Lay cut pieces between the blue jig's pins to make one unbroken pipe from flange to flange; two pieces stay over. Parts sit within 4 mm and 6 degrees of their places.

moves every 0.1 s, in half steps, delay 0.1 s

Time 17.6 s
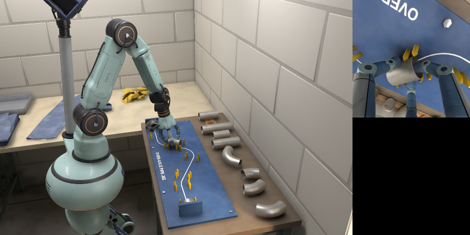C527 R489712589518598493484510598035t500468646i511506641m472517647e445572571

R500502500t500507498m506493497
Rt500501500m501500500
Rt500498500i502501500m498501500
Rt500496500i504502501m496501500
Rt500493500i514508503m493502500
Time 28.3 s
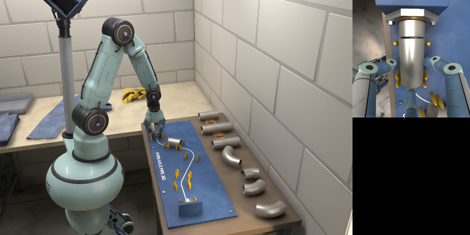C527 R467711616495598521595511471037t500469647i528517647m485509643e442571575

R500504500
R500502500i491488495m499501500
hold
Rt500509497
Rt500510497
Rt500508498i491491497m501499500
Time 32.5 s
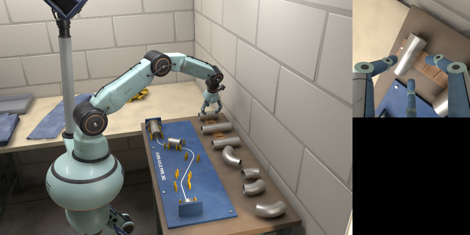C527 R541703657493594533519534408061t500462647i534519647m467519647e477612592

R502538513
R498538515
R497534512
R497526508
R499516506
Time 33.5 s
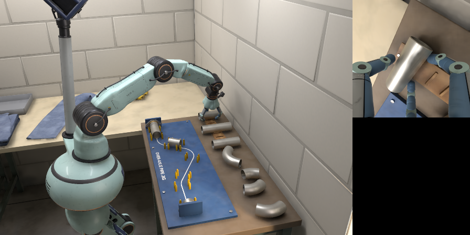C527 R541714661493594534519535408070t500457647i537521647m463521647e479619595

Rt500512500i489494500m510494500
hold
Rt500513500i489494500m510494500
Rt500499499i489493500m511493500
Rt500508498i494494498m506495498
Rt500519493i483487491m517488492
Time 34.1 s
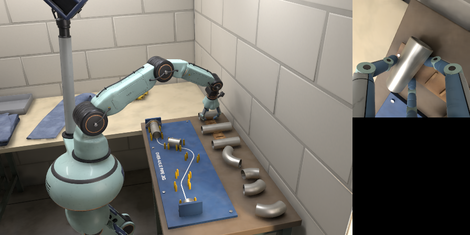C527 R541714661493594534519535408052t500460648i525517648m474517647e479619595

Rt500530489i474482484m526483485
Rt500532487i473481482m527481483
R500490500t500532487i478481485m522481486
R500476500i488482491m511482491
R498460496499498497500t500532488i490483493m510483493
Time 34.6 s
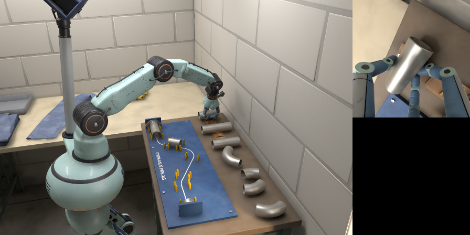C527 R541712661493594534519534408033t500462647i508516639m491516640e479618595

R496446488498494492500i491483493
R492446467496488483500
R484458438494482475500
R477470415492478471500
R476476403489476472500
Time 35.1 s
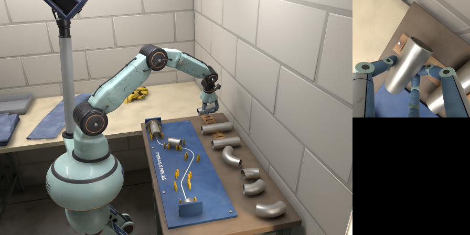C527 R538701648505595530536526410033t500463647i508516640m491516641e470598588

R475480400490478475500i491482491m509482491
R477484401488478478500
R477486401487478480500
R477488401486476482500
R476488398483476485500
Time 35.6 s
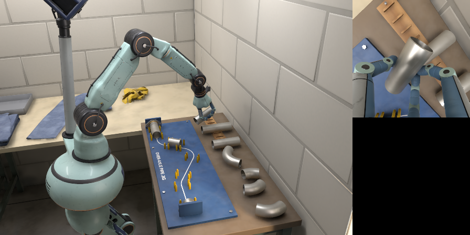C527 R532696621521595523559507419033t500462647i508516640m491516641e459581575

R477490401484478488500
R478492399486478489500
R478494399485478491500
R478492399484478492500
R477492401484478492500i492481491
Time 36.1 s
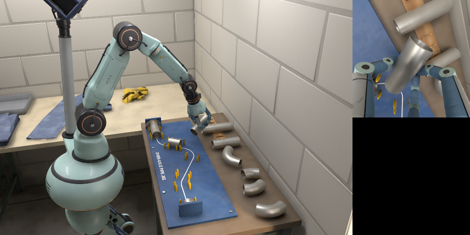C527 R527694593527595515574489434033t500462647i508516640m491516641e450572564

R478494399484476495500
R478496399485476498500
R478496399485478498500
R479496397485478498500
R479496400486478500500i490483491m510484491
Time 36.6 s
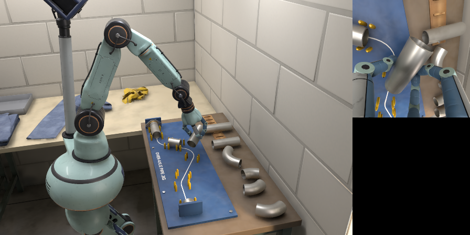C527 R521693565529595509586478454033t500462647i508516640m491516641e443568556

R479498397486476500500
R480498399486476500500
R478500399487476502500
R478500399488476500500
R479502400491476499500
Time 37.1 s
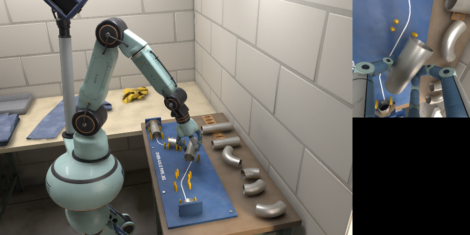C527 R514692538528596505594474478033t500462647i508516640m492516640e440566549

R480502399491476499500
R480504399491476499500
R479506397492476497500
R478508399493474496500
R480512407493474496500
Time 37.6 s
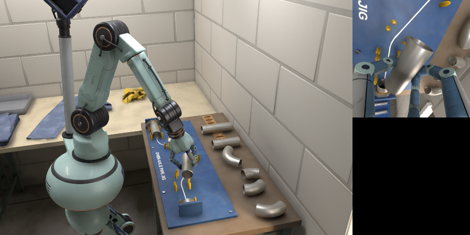C527 R509694510530595506595470503033t500462647i508516640m492516640e442567539

R485516422494476494500
R490516444494482494500
R493514470496488495500
R497510486498492496500
hold
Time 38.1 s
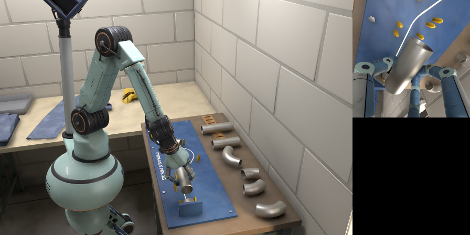C527 R506697496534594507592466518033t500462647i508516640m492516640e446570530

hold
R499500502
hold
hold
R504506498497500508500
R507514497496500514500
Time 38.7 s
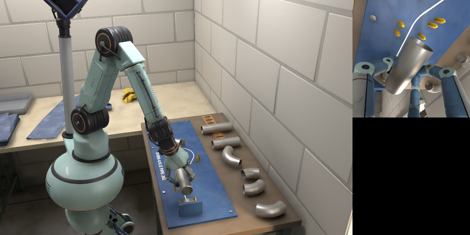C527 R506698496533594507592466519033t500462647i508516640m492516640e447571530

R506520499498500511500m509483492
R501526498
R499530497
R499532497
R501528498
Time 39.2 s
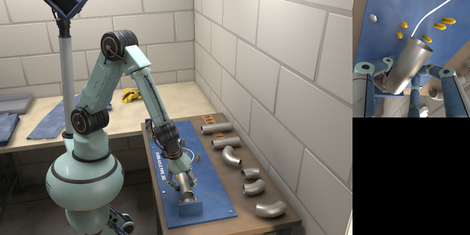C527 R507705496527596506594473519033t500462647i508516640m492516640e452574527

R499524497
R499518497
R498514499
R500510500
R500506500
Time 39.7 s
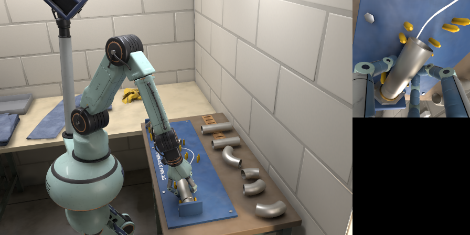C527 R507711495527596506594472519033t500462647i508516640m492516640e455577525

R500502500
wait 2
Rt500517495i494493496m505493496
Rt500499500i499500500m501500500
Rt500498500i502501500m498501500
Rt500496500i504501501m496501501
Rt500491499i518507503m482507503
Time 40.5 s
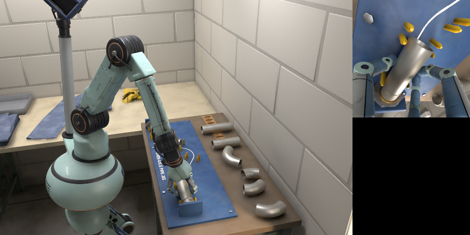C527 R507711495527596506594472519037t500460647i508517640m491517640e456577525

Rt500491499i525510505m474507505
Rt500496500i525504505m475504505
Rt500503500i515500503m485500503
R498492499t500506500
R494478499i503498501
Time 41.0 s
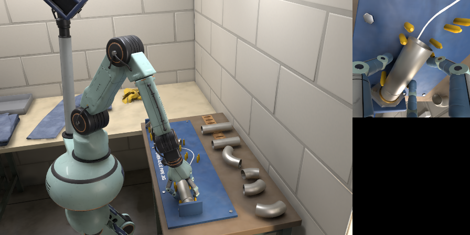C527 R507711495527596506594472519069t500454647i534523646m465522646e455577525

R493462500497502501500t500504499i497495500m504496500
R493448503497506501500t500501500i502499501m499500501
R510448511497514501500
R535460519494526501500
R558470529496532500500
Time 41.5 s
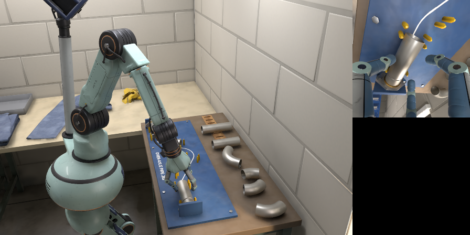C527 R507700496527596501596473512067t500458646i536520647m464521647e448571533

R569478536498536496500
R579484540501538494500
R587486542505542491500
R592488545511544490500
R594494546514542490500
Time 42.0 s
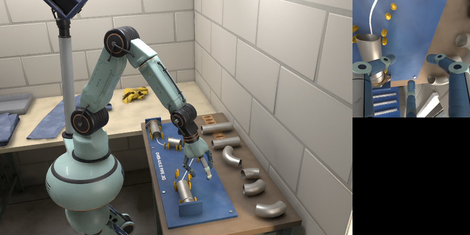C527 R528695507529595491593470478068t500458647i536521647m464521647e454573539

R595498547515542491500
R598500547516542493500
R598502547514544497500
R596506546512544500500
R596510546510542504500
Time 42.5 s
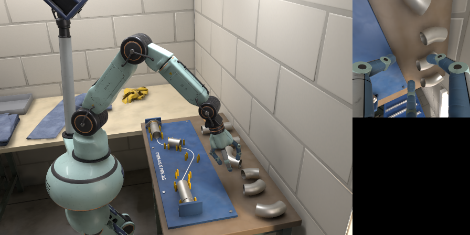C527 R554694520529595491575471440068t500458647i537521647m464521647e469584542

R594514542506542509500
R581516536503540511500
R563518527498532511500
R543520517496524507500
R525520509497516505500
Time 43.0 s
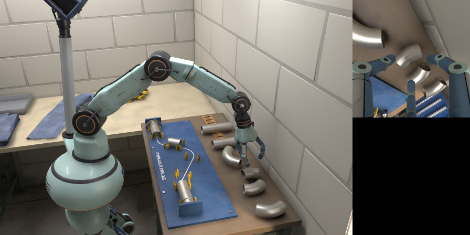C527 R575699529516598485551479417068t500458647i537521647m464521647e486604546

R512514503498510503500
R504506500
hold
hold
R503514495500498500500t500504500i496498500m504498500
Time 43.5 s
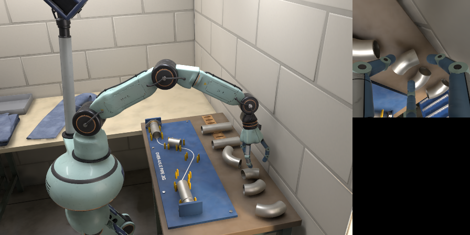C527 R577702530513598482546479414068t500458647i537521647m464521647e488608547

R504528490500496500500t500506499i492495498m508495498
R504538490t500504500i497498500m503498500
R505542491t500507499i490495498m509494498
R507538493t500500501i502501501m498501501
R503528495m498501500
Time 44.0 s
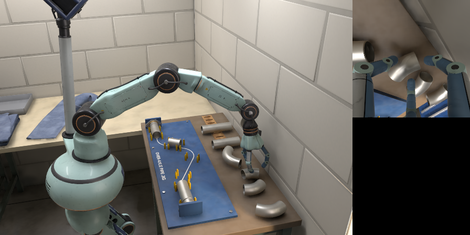C527 R578710528513598483548479415053t500465646i529517646m471517646e491613545

R502518497
R501510498
hold
R500502500
hold
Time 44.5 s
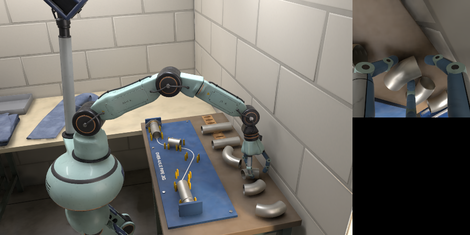C527 R579714527513598483548479415059t500463647i533519647m467519646e492615545

hold
Rt500506499i495497499m504498500
hold
Rt500506500i495498500m504498500
Rt500504500i496498500m501500500
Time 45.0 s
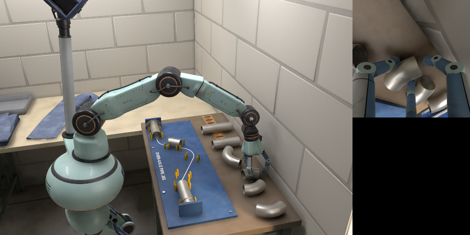C527 R579714527513598483548479415051t500467646i529516646m470518647e492615545

Rt500500501i499500500
Rt500503499i496498499m505496499
Rt500507498i492495497m511492497
Rt500510496i489494496m514491495
R500498500m512491496
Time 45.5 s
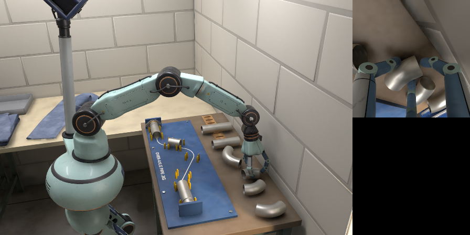C527 R579714527513598483548479415043t500469647i521512644m473518646e492615545

R500484500t500512496i493496498m511490496
R500468500m509488496
R494452499501494498500
R485442498503488495500t500510497m508487496
R464446497504476490500i501500500
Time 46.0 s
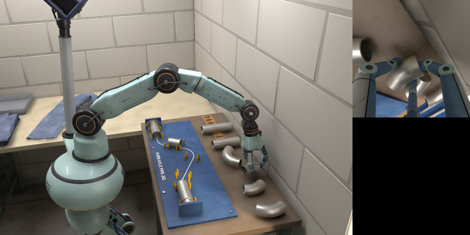C527 R578704527516598484551478417036t500470646i514508642m475519646e488607545

R441460496504466490500m507487497
R423468495502460489500t500509497i502501501m506487497
R413472493499456490500
R403478494494454491500
R398482493490454496500
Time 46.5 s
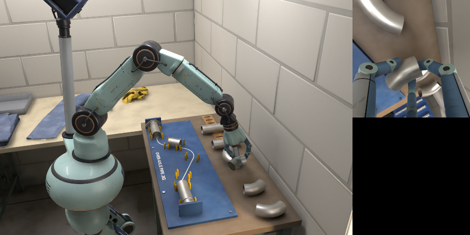C527 R558696526530595493576472442038t500470646i516509643m473518646e469584544

R398486493487452502500
R398490493485452505500
R397492495486452508500
R397494492488452511500
R398498493492452514500
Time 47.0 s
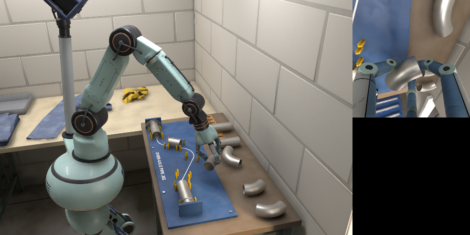C527 R530692524530595495594470484038t500469646i516509643m473518646e451571545

R399502492493450515500
R404506492497450512500
R414510494503454511500
R432516496504460509500
R451518496506468506500
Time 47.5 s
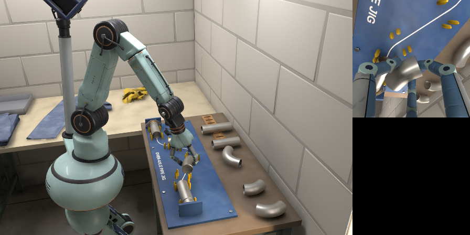C527 R505694522522597506594478526038t500469646i516509643m473518646e441566544

R469518497505478503500m507488497
R483518497503486502500
hold
hold
hold
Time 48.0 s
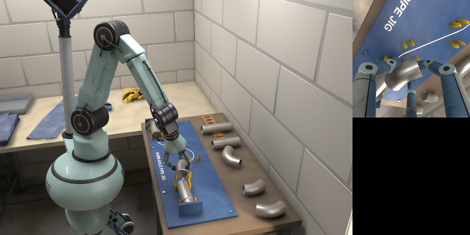C527 R501698522519598511590478537039t500469646i516509643m472517647e442567542

R499504502497498505500
R498510499496496507500
R500518500497496505500
R500524500
R499530497
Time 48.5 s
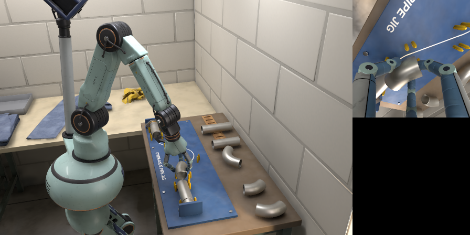C527 R500702522515598509590482539039t500469646i516509643m472517647e446569541

R500532496
R500528496
R499524497
R498520499
R500514500
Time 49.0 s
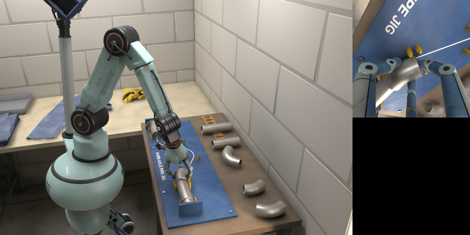C527 R500709521515598509590482539039t500469646i516509643m472517647e452572538

R500510500
R500506500
hold
hold
R500502500t500504499m504494498
Rt500500499m501500500
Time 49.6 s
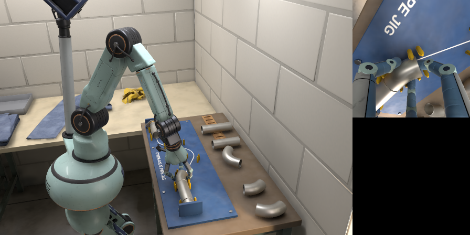C527 R500711521515598509590482539039t500469646i516509643m472517647e453573538

Rt500498500i502501500m498501500
Rt500496500i504502500m496502500
Rt500493501i512507502m493503500
Rt500493500i513508502
Rt500496500i512507503m498500500
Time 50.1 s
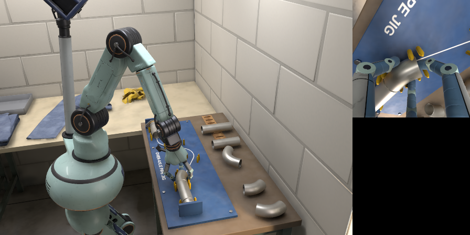C527 R500711521515598509590482539051t500464647i523513644m467520647e453573538

Rt500499500m501499500
R500492500t500501500i504502501
R497476498
R497460493498500499500
R501444491495500497500i501501500
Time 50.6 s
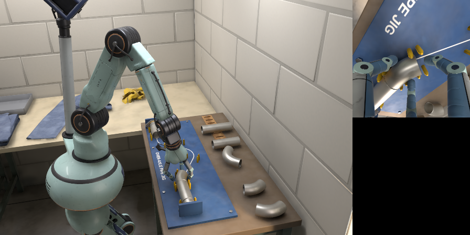C527 R500707521516598509590482539060t500462647i532518646m467520647e449570539

R524444480490498494500
R555456464483494489500
R580472451480492487500
R589482447481494488500
R590488445483494489500
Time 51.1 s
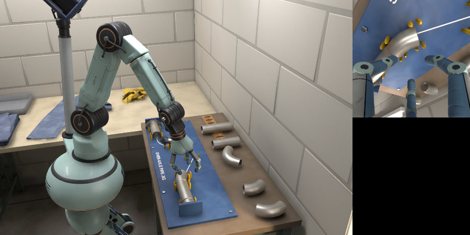C527 R513696511523597497587480545061t500462647i533519646m467520647e448570540

R589492447487492490500
R590494445489492491500
R593498445490494494500
R592502446491494495500
R592504446493492496500
